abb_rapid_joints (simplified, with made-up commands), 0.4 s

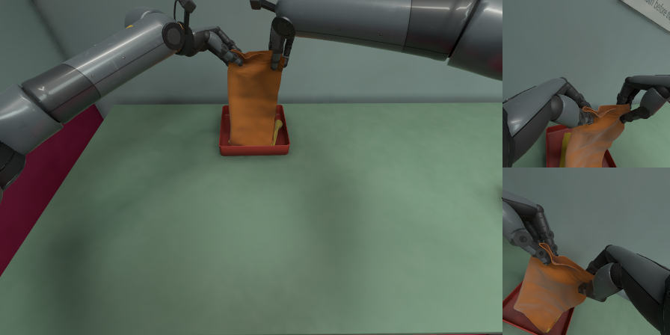R joints 101 49 -88 83 77 -58 66, 732 -59 264, 4 14 -99, 100 -1 4, 0, tips 16 35 124, 24 50 125, 6 50 125, -13 48 121. L joints 70 50 -53 83 89 -39 56, 740 34 268, -2 -79 -61, -100 6 -4, 0, tips 16 -40 125, 24 -53 126, 6 -53 126, -13 -48 121. Torso joints 584. Base. Head 0 49. Camera 128 0 536, 66 0 -75, 0 -100 0
T_ROB_R: MoveAbsJ [100.8,49.2,-87.6,83.2,77.5,-58.3,65.9], v10, fine, tool0;
T_ROB_R: g_MoveTo 0.0;
T_ROB_R: Set_thumb [16.2,35.4,123.9];
T_ROB_R: Set_index [23.8,50.4,124.8];
T_ROB_R: Set_middle [5.6,49.9,125.4];
T_ROB_R: Set_ring [-12.6,47.7,121.0];
T_ROB_L: MoveAbsJ [70.3,50.3,-52.7,82.9,88.7,-39.1,55.8], v10, fine, tool0;
T_ROB_L: g_MoveTo 0.0;
T_ROB_L: Set_thumb [15.7,-39.7,124.8];
T_ROB_L: Set_index [23.9,-52.5,125.5];
T_ROB_L: Set_middle [5.6,-53.0,126.0];
T_ROB_L: Set_ring [-12.6,-47.8,120.8];
Set_torso [583.9];
Set_base [0.0,0.0,0.0];
Set_head [-0.1,48.7];

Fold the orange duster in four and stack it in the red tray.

T_ROB_R: MoveAbsJ [99.9,47.7,-89.8,80.9,75.1,-54.4,66.7], v60, fine, tool0;
T_ROB_R: Set_thumb [18.7,57.6,115.2];
T_ROB_R: Set_index [22.8,37.3,119.1];
T_ROB_R: Set_middle [5.6,42.0,121.3];
T_ROB_R: Set_ring [-12.2,48.2,121.3];
T_ROB_L: MoveAbsJ [69.9,47.1,-52.7,77.9,89.3,-37.3,50.8], v80, fine, tool0;
T_ROB_L: Set_thumb [19.3,-65.0,114.5];
T_ROB_L: Set_index [22.8,-37.0,119.1];
T_ROB_L: Set_middle [5.6,-44.0,121.4];
T_ROB_L: Set_ring [-13.1,-47.6,121.4];
Set_base [0.2,0.0,0.0];
